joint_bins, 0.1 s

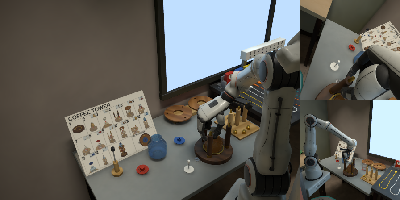R joints 52 1 126 17 81 -145, 373 -190 146, 0 2 -100, 64 77 1, 14, tips 21 40 177, 23 87 178, 9 64 99, -14 59 89, -31 58 79. Torso joints 396. Base. Camera -83 663 935, 59 -62 -52, -75 -66 -7

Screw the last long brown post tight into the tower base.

128 128 128 128 128 128 30 128 128 128 128 129 128 128 128 130 128 128 128 128 128 128 128 128 128 128
